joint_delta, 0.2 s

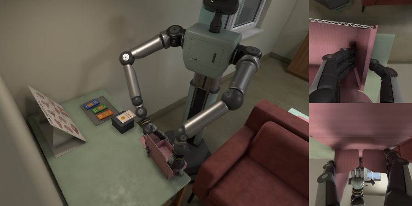R joints 65 41 -119 90 7 6 -31, 537 -43 818, 31 77 -56, -94 34 -6, 126, tips 0 -75 145, 23 65 149, 0 73 147, -23 72 147. L joints 83 7 -126 53 -56 15 31, 624 130 807, -2 1 -100, 37 93 0, 21, tips 0 20 144, 23 -19 145, 0 -19 146, -23 -19 146. Torso joints 813. Base. Camera 1218 288 1824, -66 -37 -65, -53 84 7

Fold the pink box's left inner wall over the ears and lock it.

R498498499497500500499489t500505502i500502499m500496502r500494502 L499500501501502500500486t500496499i500498500m500501499r500501500 B500500500
